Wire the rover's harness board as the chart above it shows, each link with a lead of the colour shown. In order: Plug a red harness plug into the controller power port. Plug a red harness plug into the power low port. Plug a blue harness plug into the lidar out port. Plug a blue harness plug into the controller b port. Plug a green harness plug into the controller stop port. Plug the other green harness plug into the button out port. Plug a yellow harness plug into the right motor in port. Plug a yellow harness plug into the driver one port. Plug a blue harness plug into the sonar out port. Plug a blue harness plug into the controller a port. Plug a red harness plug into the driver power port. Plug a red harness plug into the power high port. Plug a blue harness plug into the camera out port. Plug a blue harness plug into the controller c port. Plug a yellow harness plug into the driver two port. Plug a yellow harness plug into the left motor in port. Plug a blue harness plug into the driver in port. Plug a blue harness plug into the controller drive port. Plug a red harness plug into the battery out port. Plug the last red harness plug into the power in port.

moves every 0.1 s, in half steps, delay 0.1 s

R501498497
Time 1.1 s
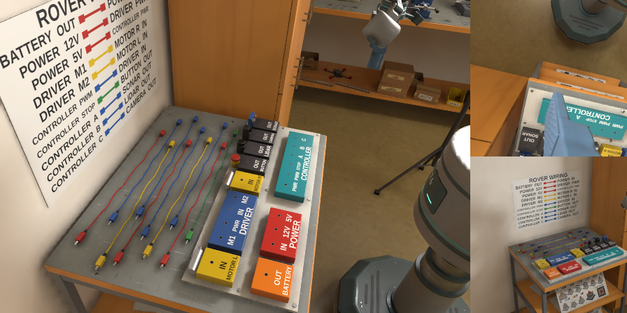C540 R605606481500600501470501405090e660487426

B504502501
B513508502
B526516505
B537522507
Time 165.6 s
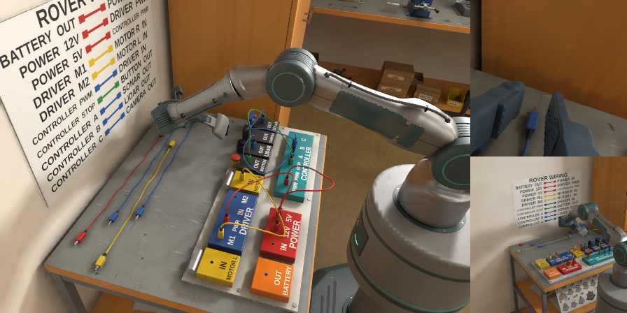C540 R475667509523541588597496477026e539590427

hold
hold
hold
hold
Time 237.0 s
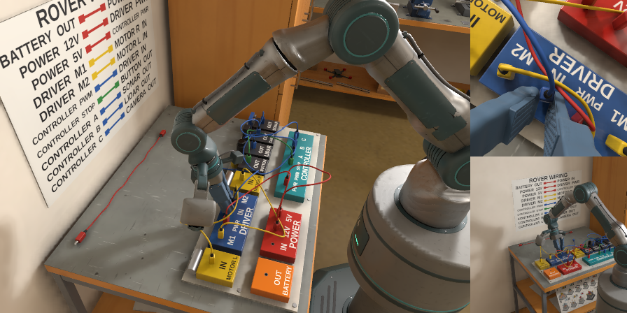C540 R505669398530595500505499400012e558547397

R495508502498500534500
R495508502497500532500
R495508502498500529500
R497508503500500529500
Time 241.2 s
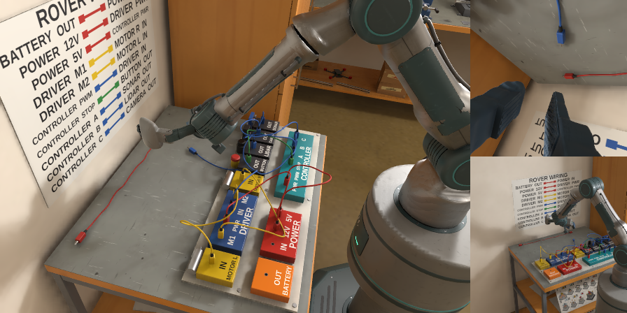C540 R477647454471557577410512458026e564541400

R499602533509506525500
R502586514504502514500
R504564505
R505532502
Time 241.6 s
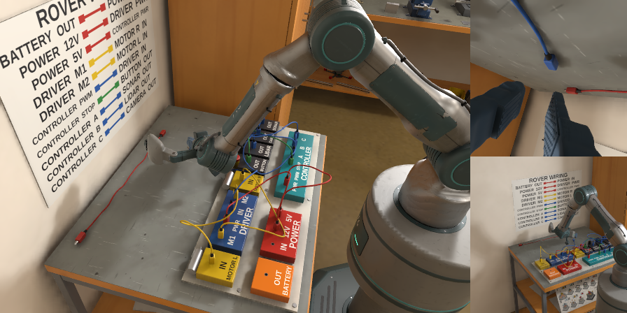C540 R476666460467549581407500462026e551555403

R504510500
R504500500500500500500
hold
R501502502500500500494
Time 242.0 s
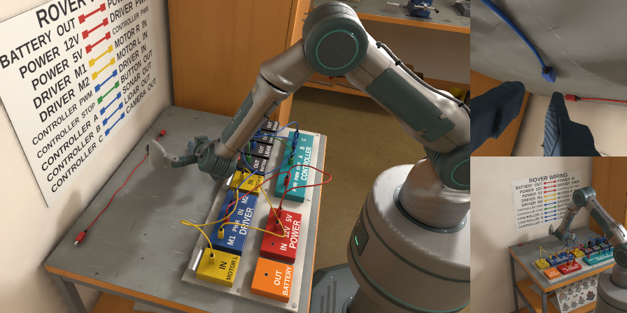C540 R476669460467548581407500462026e549558403

R494510511
R488520523
R488524527
R489520525498500501500
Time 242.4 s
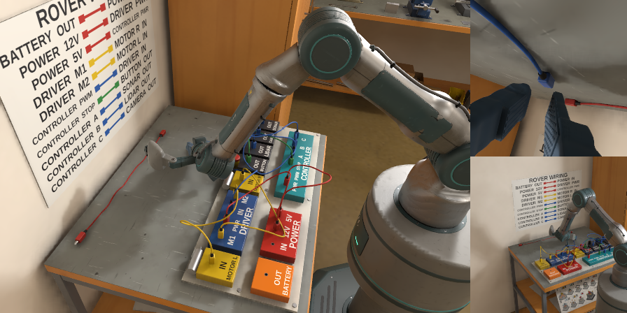C540 R474673464467549581407501462020e547562406

R491516515
R497514508
R504510505
R510506507
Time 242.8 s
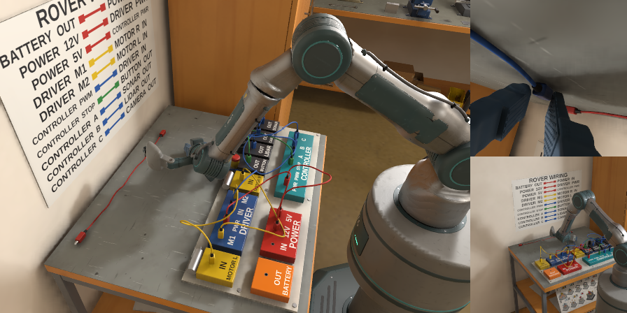C540 R473676466467549581407500462020e545564407

R512504508
R513504505
hold
hold
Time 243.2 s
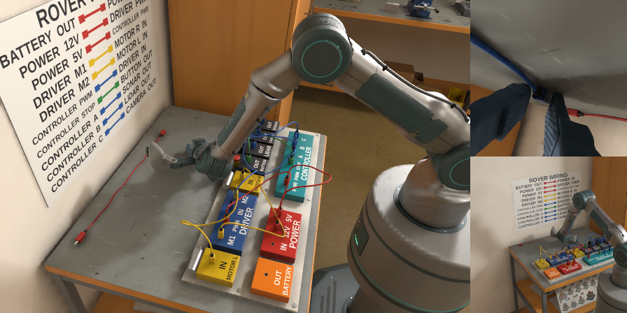C540 R474676467467549581408500462020e545564408

R505502502499500498480
hold
hold
hold
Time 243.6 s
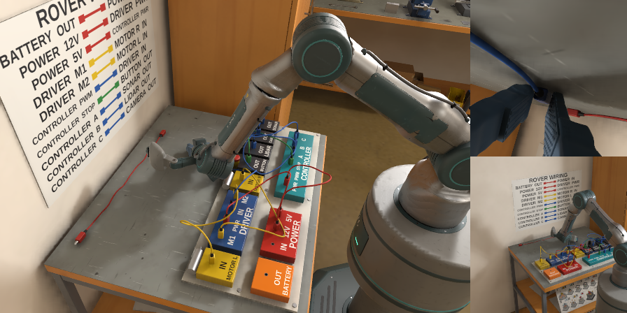C540 R474676467467549580408500462011e545564408

R505502502
hold
hold
R504490500
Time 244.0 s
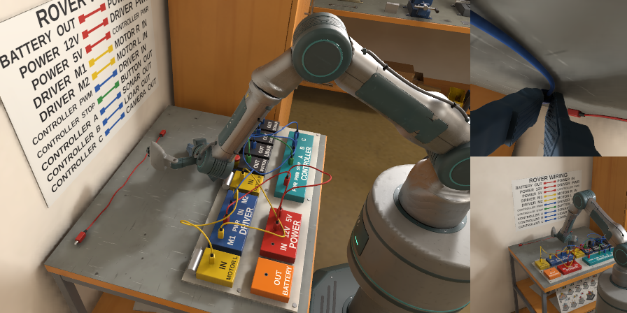C540 R474676467467549581408500462008e545564408

R506476499
R506460495
R509458491
R506470495
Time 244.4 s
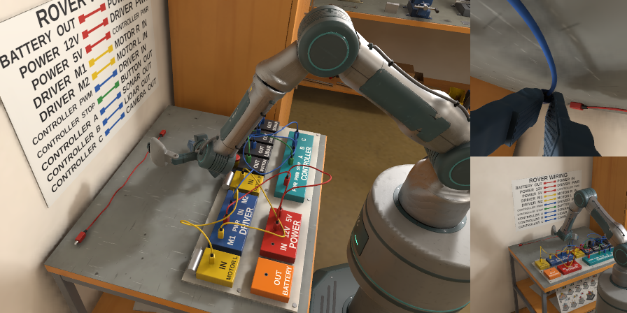C540 R476670466467549580408500462008e549559407

hold
hold
hold
hold
hold
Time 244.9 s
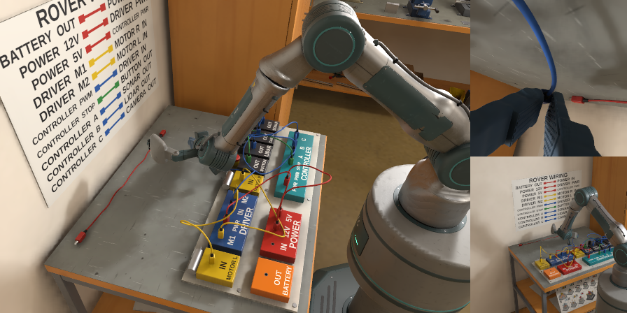C540 R476669466467549580408500462008e549558407

R502496499
hold
hold
R502498499
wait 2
R499514503
R494530507
R494532507
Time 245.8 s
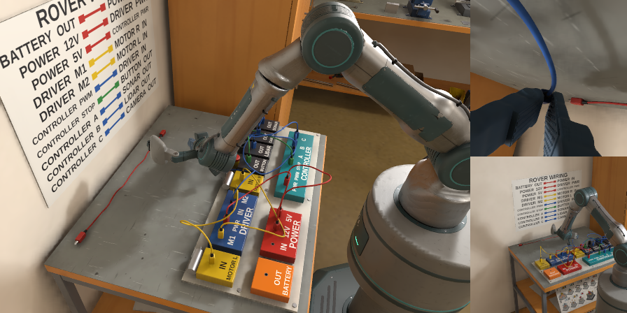C540 R475672467467549581407500462008e547561408

R497522503500500500512
R502510499
hold
R502498499
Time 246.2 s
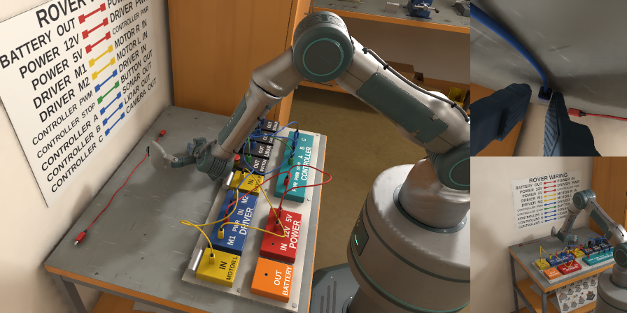C540 R475676467467549581407500462020e546563408

R500496500501500502506
R500488500
R499480498500500500500
R500482500
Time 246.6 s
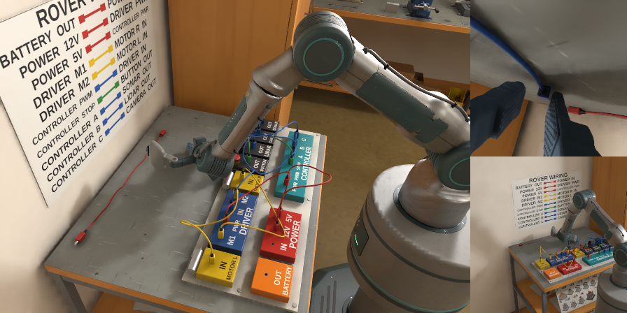C540 R474674467467549581407500462026e546562408

hold
hold
hold
R505476491501492502500
R509458485500486504500
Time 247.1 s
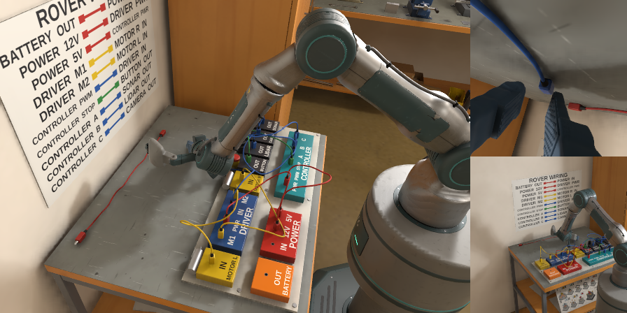C540 R474673467467549581407500462026e547562408

R512468482499486503500
R512494484499488498500
R506506489
R503500497499498498500
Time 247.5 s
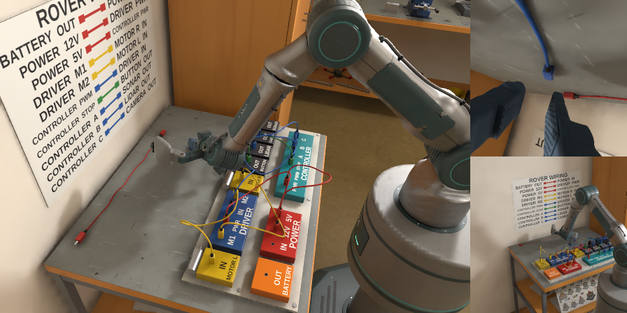C540 R476668464459549577412499453026e551556407

R502498499
hold
R501500502500500500494
R493508514
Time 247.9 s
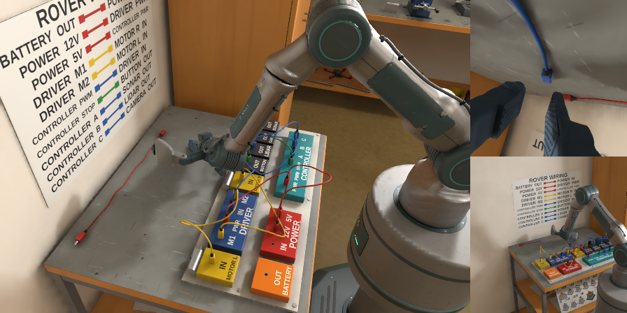C540 R476669463459550576412500453026e551555407

R487518525500502500500
R484522529
R487520525
R492516517503500501500
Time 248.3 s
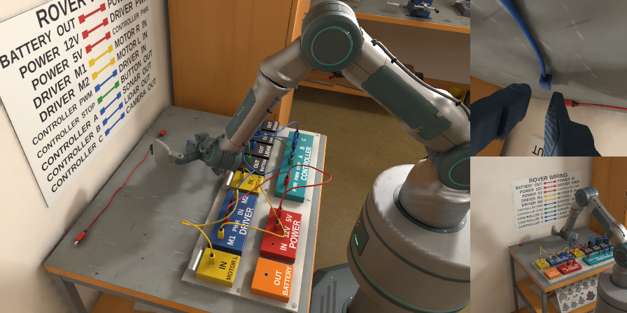C540 R473673468460550577412500453020e548561410

R497514508
R502508504
R506502504
R506502504
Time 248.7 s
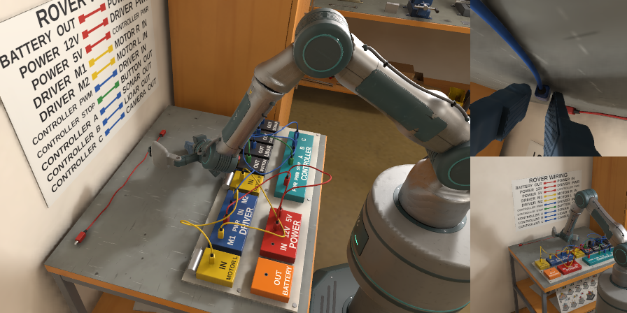C540 R472676470459549577412500453020e547563411

R505502502
R505502502
hold
hold
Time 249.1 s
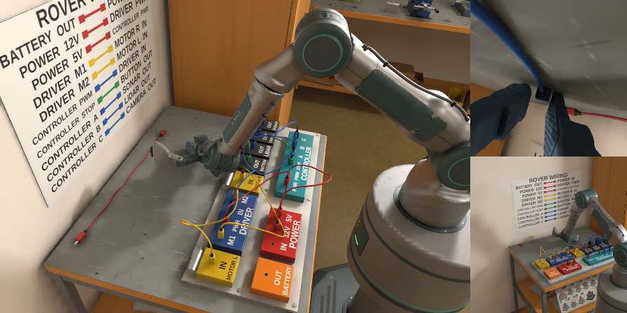C540 R473676470459548577412500453020e546563412

R504500500499500498480
hold
hold
hold
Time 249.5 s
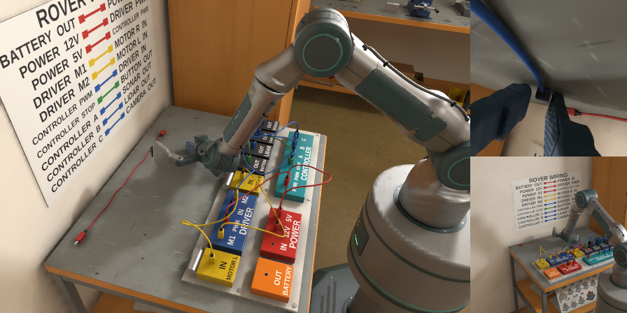C540 R473676470459549577412500453019e547563412

hold
hold
R503498501
R504488500
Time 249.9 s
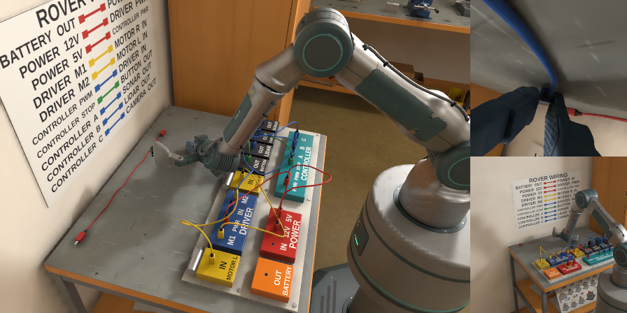C540 R473676470459549577412500453011e547563412

R505474498
R506460495
R508458492
R506472493
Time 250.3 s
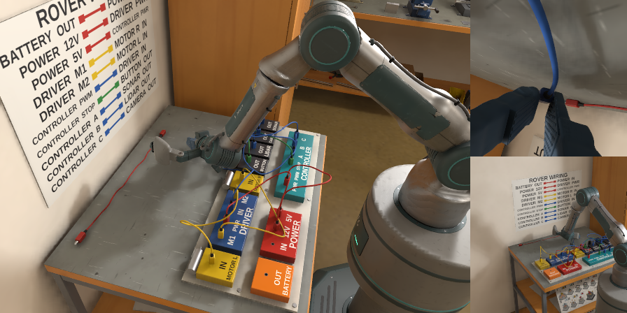C540 R474670469459549577412501453011e550558411

hold
hold
hold
R507472490
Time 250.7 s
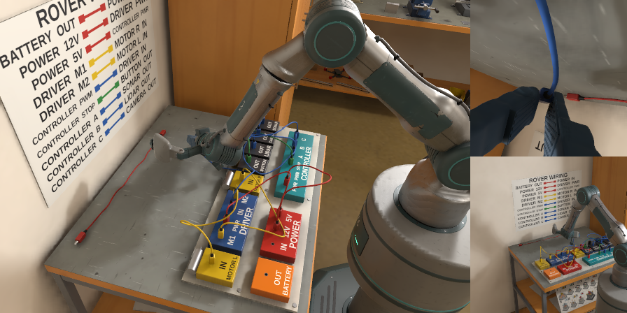C540 R474669469460549577412501453011e550557410

R512444482498502501500
R517416470496508500500
R522402466494512496500
R524392461488516492500
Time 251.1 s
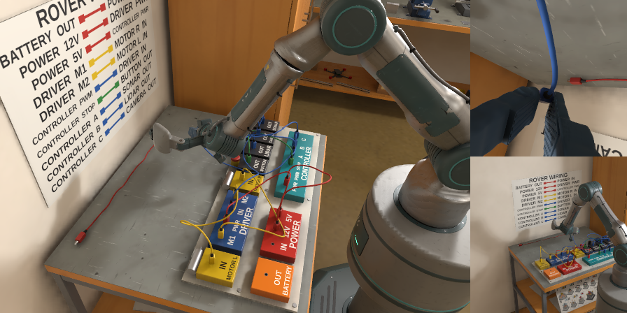C540 R477656464462550578410500456011e556549407

R529392461481518491500
R535396460473516493500
R546406462468514492500
R567430468462514488500
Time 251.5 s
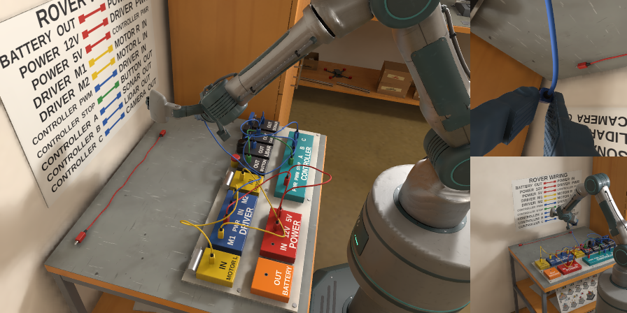C540 R485632455475566571405499468011e576531402

R587458474456514485500
R599486476451512483500
R604506473447510484500
R604518473445508485500
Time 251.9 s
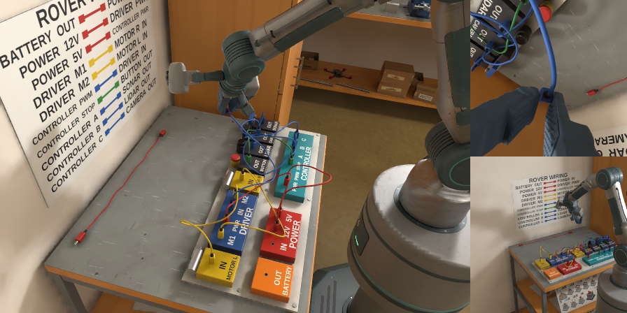C540 R505628449488588546403500476011e592522404

R603522471443510490500
R603526470443512495500
R600528469443514499500
R596536470444516501500
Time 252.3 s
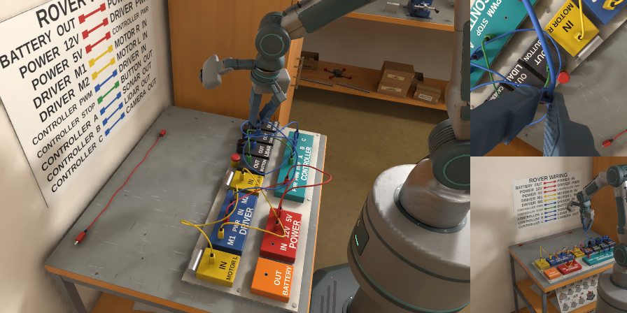C540 R526634443493599509401495485011e604518408

R590546471444520503500
R580562473447524504500
R568576476449528503500
R551584482454528501500
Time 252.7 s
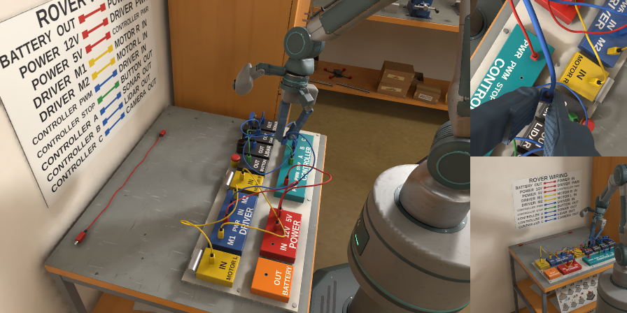C540 R541645438489596476401489502011e607518413

R534584487461524500500
R520570491474514496500
R511550495486506493500
R505526496496502495500
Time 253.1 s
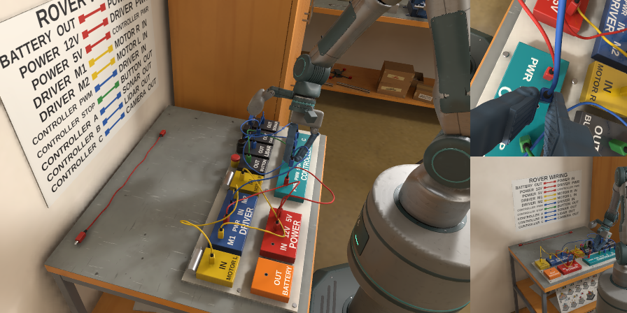C540 R548662435486587453402494519011e595527431

hold
hold
hold
hold
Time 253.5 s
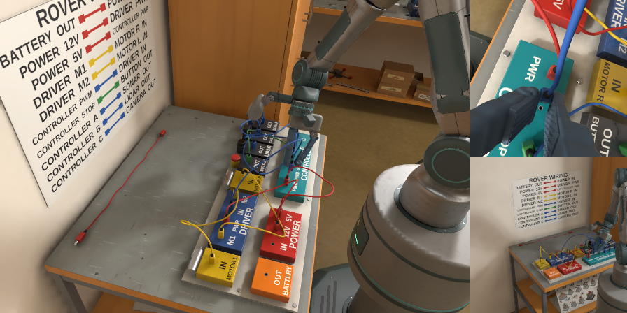C540 R548664435486587453402495519011e595527431

hold
hold
hold
hold
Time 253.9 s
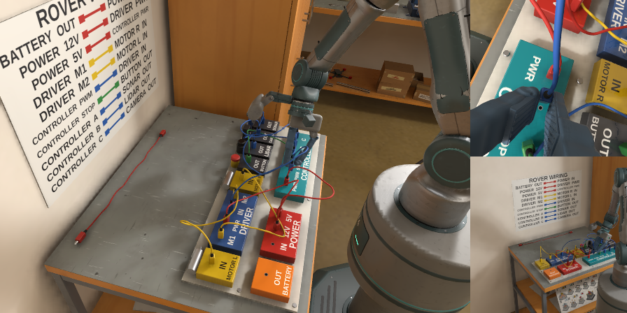C540 R548664435486587453402495519011e595527431

hold
R502498499
R501500502
R501504506
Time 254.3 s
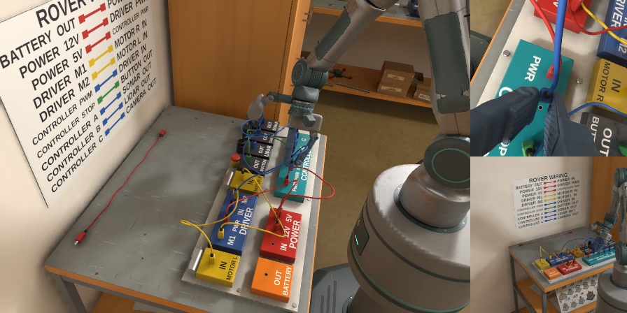C540 R548664436486587453402495519011e594528432

R500506509497498499500
R500506509
R499504507
R500504504
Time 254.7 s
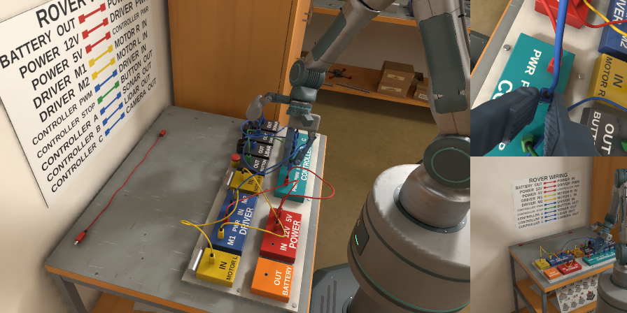C540 R547666438487587452402495518011e593529434

R501506502
R502508499
R502508499
R501508497
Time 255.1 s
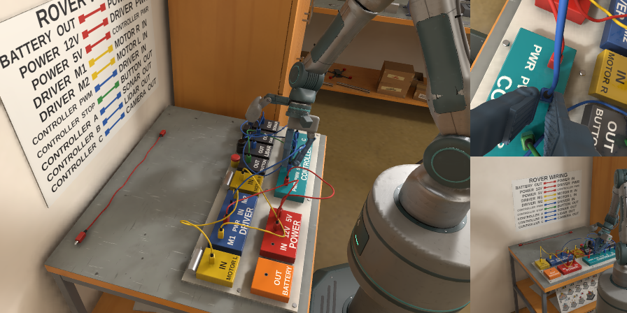C540 R547667438487587452402495518011e592530436

R501508497
R500510500504500500500
R500508500513500499500
R501504502521500497500
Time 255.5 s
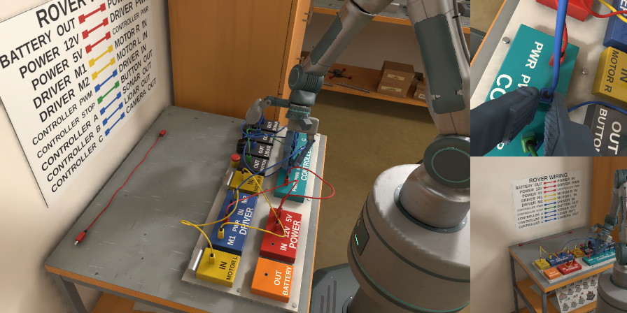C540 R547669438488588455402496518011e591531435

R501504502524502496500
R503504503526502495500
R503506503528500494500
R503506503529500496500
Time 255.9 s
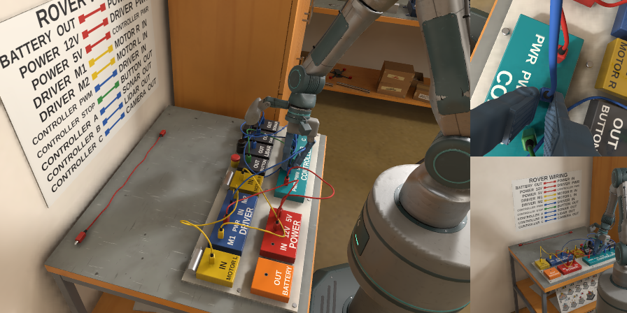C540 R548669439491595471402496518011e593527428

R503506503529502496500
R503508503526502495500
R503510501516500497500
R503512501
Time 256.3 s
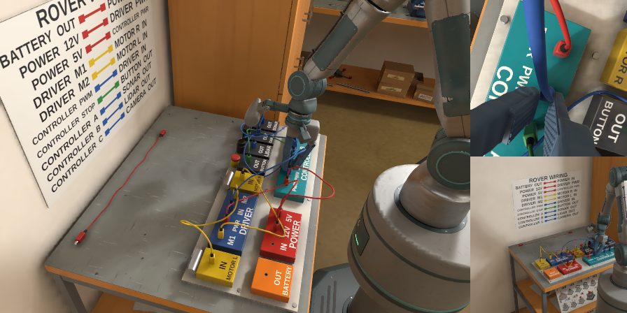C540 R548670440493599486402496518011e593525422

R503512501
R502514499
hold
hold
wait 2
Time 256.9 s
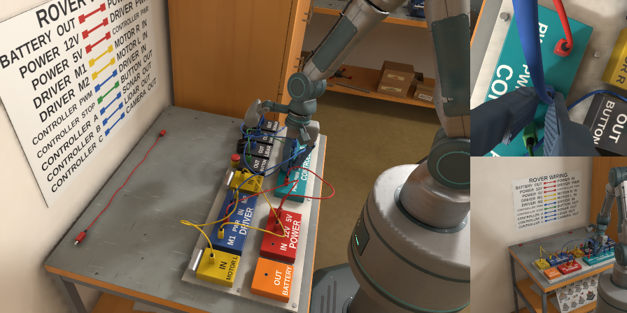C540 R548670440493599486402496518011e593525423

hold
R504506498
R504498498502500499510
R504498498502500499509
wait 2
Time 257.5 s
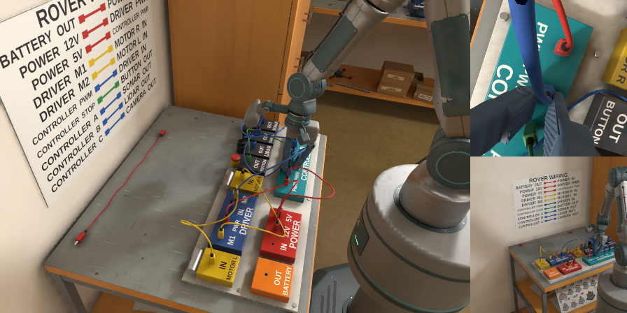C540 R548670440493599487402496518021e593525422

R502496499
R501488506
R499478513501500502506
R501460522505498506500
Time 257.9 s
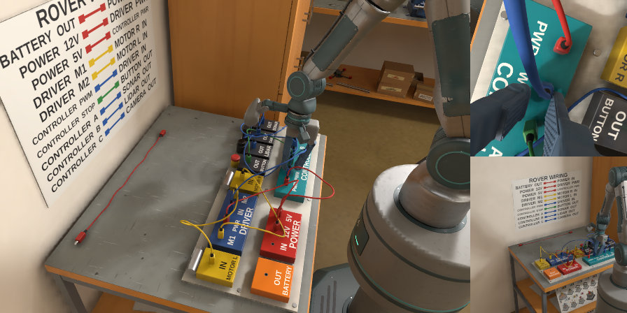C540 R547668441493599487402495518022e595524422

R501444528509494509500
R503422536516478511500
R502408543523460512500
R495404548526446510500
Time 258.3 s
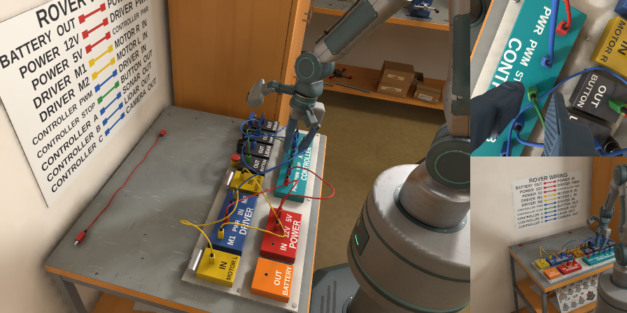C540 R548655448487599494401488506027e604520417

R485410550528440505500
R467422550530436498500
R450436546530434493500
R437456541527432488500
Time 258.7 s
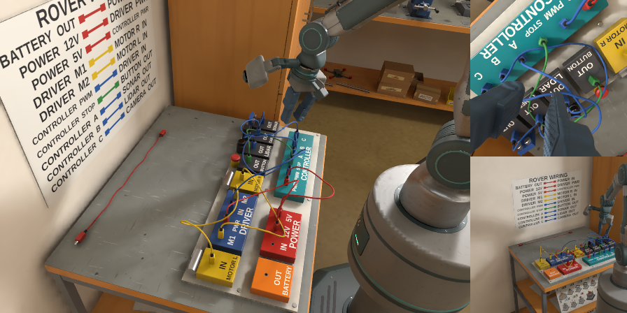C540 R541636460485598511412492453027e614516410

R430472535526432484500
R428488530524434480500
R427498524523434477500
R428506519521434473500
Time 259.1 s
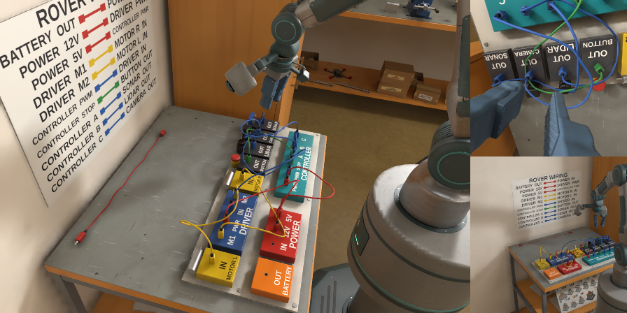C540 R528632466491597521441511420027e606519413

R427510517521434473500
R427512517523434472500
R428512519524436470500
R426512520523438468500
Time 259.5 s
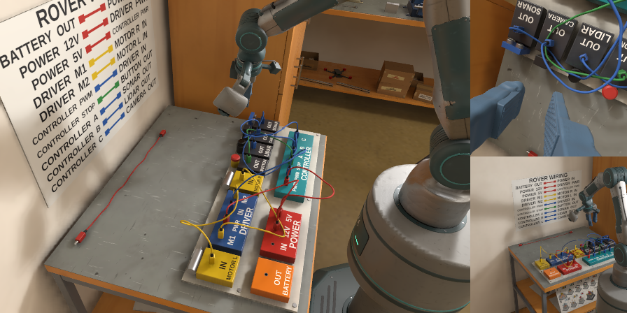C540 R510635471500593536497536407027e586527417

R423512519525438467500
R423512519527440466500
R421512520528442465500
R419512521528442464500
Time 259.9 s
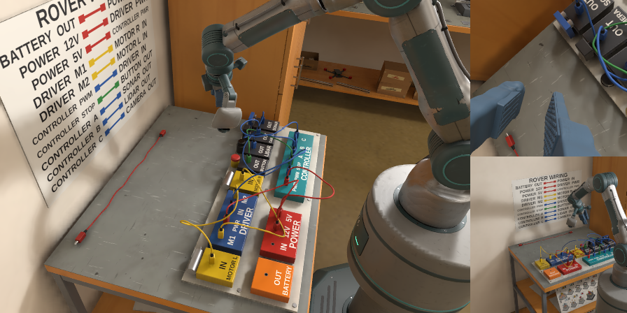C540 R495638475504586551542545421027e574535417

R416512522529444461500
R414512523530448460500
R411516522533452461500
R409524523533454461500
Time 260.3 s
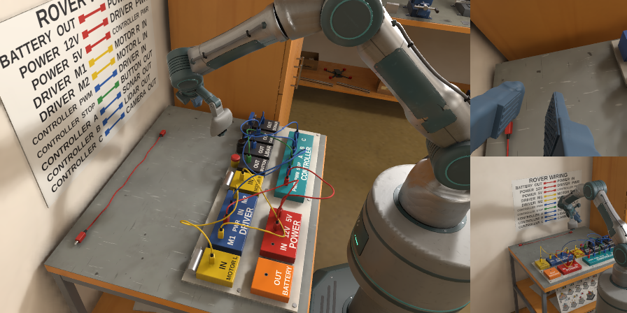C540 R474641481503570571584537460027e554553415

R411536522533458461500
R418552521533464461500
R428564519533466461500
R446578515531472462500
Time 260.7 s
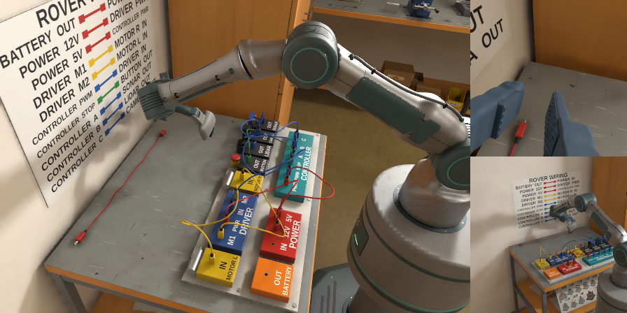C540 R455652485500552586599514492027e540577414

R464582512527478466500
R481574506516486477500
R495556502507494490500
R501528502
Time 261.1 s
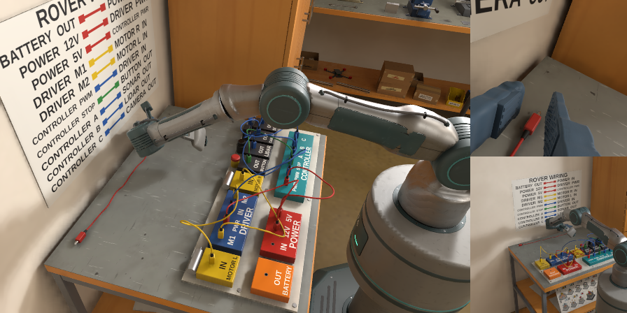C540 R450666487499541591600496502027e534595413

hold
R502498499500498500500
R504498498
hold
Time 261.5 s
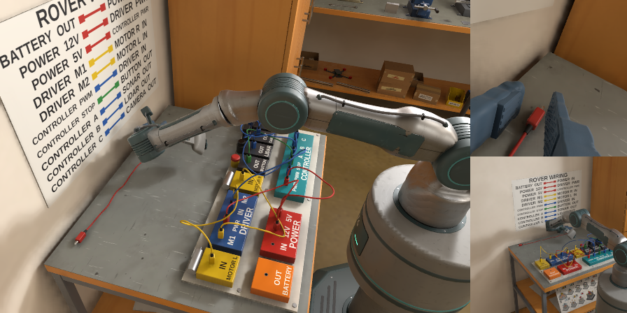C540 R450669487499541591600495503027e534599413

hold
R505506506501500502494
R506514513
R507518516
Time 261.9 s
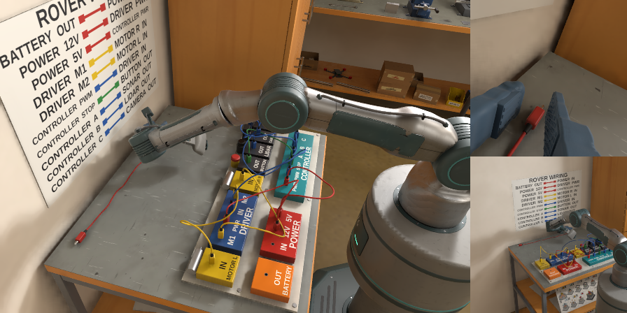C540 R450670488498540592600496504023e534598414

R506514513498502501500
R505512506
R503512503
R500508500
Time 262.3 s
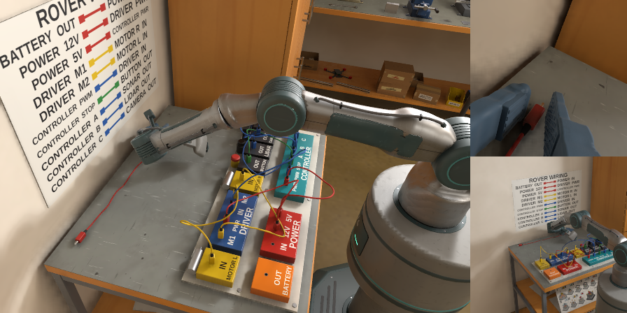C540 R451674490499541591600496503021e533602415

R496502500
R495500498
R496502500
R497502499
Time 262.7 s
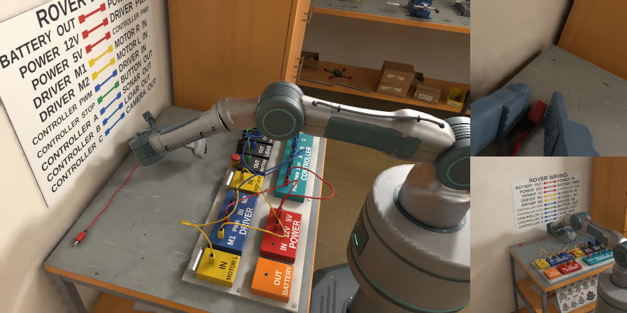C540 R449675490499541591600496503021e533605415

hold
hold
R502498499500500500480
hold
